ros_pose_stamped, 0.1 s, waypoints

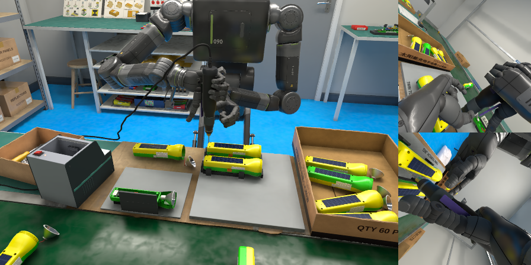R 497 -10 997, 85 52 -5, -53 84 -10, 20, tips 120 -2 28, 20 36 83, 5 31 82, -14 37 82, -27 34 82. L 426 -24 903, 88 -48 -4, -48 -88 1, 26, tips 15 -18 124, 18 -74 125, 7 -43 65, -10 -40 58, -22 -41 52. Camera 1252 2 1322, -86 -9 -50, -10 99 1
right_pose: {position: {x: 0.4965, y: -0.0104, z: 0.9971}, orientation: {x: -0.231, y: 0.687, z: 0.155, w: 0.671}}
right_gripper: {position: 0.0204}
right_thumb: {thumb_x: 0.1204, thumb_y: -0.0016, thumb_z: 0.0275}
right_index: {index_x: 0.0199, index_y: 0.0362, index_z: 0.0829}
right_middle: {middle_x: 0.0052, middle_y: 0.0313, middle_z: 0.0820}
right_ring: {ring_x: -0.0137, ring_y: 0.0372, ring_z: 0.0819}
right_little: {little_x: -0.0267, little_y: 0.0342, little_z: 0.0815}
left_pose: {position: {x: 0.4256, y: -0.0243, z: 0.9032}, orientation: {x: 0.700, y: -0.178, z: 0.670, w: 0.174}}
left_gripper: {position: 0.0257}
left_thumb: {thumb_x: 0.0154, thumb_y: -0.0179, thumb_z: 0.1238}
left_index: {index_x: 0.0175, index_y: -0.0740, index_z: 0.1254}
left_middle: {middle_x: 0.0065, middle_y: -0.0433, middle_z: 0.0651}
left_ring: {ring_x: -0.0100, ring_y: -0.0404, ring_z: 0.0581}
left_little: {little_x: -0.0219, little_y: -0.0409, little_z: 0.0524}

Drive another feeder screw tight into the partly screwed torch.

right_pose: {position: {x: 0.5054, y: -0.0824, z: 1.0331}, orientation: {x: -0.196, y: 0.700, z: 0.116, w: 0.676}}
right_gripper: {position: 0.0081}
right_thumb: {thumb_x: 0.1234, thumb_y: 0.0084, thumb_z: 0.0265}
right_index: {index_x: 0.0197, index_y: 0.0339, index_z: 0.0761}
right_middle: {middle_x: 0.0053, middle_y: 0.0298, middle_z: 0.0770}
right_ring: {ring_x: -0.0145, ring_y: 0.0377, ring_z: 0.0766}
right_little: {little_x: -0.0276, little_y: 0.0312, little_z: 0.0772}
left_pose: {position: {x: 0.4037, y: -0.0056, z: 0.9076}, orientation: {x: 0.703, y: -0.178, z: 0.668, w: 0.170}}
left_gripper: {position: 0.0530}
left_thumb: {thumb_x: 0.0153, thumb_y: 0.0013, thumb_z: 0.1239}
left_index: {index_x: 0.0151, index_y: -0.0945, index_z: 0.1255}
left_middle: {middle_x: 0.0065, middle_y: -0.0432, middle_z: 0.0734}
left_ring: {ring_x: -0.0101, ring_y: -0.0404, ring_z: 0.0617}
left_little: {little_x: -0.0209, little_y: -0.0389, little_z: 0.0575}
